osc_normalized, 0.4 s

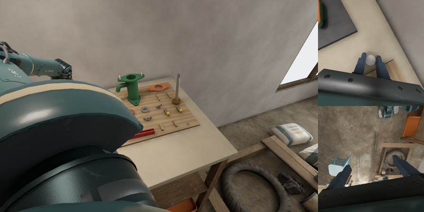R 357 -382 371, 0 0 -100, 0 100 0, 110. L 35 850 91, -28 41 -87, 82 58 1, 25. Base. Head 54 40. Camera 79 69 558, 45 62 -64, 81 -58 0

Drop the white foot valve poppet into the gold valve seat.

[0.000, 0.000, 0.000, 0.000, 0.000, 0.000, -1.00, -0.679, -0.077, 0.141, -0.005, 0.006, 0.253, 0.61, 0.000, 0.000, 0.000, 0.000, 0.000]
